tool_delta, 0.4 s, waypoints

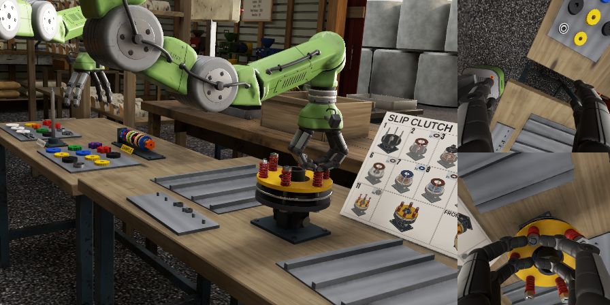R 208 273 1086, 1 100 0, -97 1 -22, 13, tips 18 -15 131, 18 14 131, -18 9 129, -18 -9 129. L -427 214 1585, 0 100 1, 46 -1 89, 126, tips 19 74 147, 18 -74 147, -18 -74 146, -18 74 147. Base. Camera 1250, 1 22 98, 100 -6 0

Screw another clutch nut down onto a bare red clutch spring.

R507487501500500602497t500501499i500498499m500503501r500497501 Lt500499501i500501500m500500500r500501499 B500500500
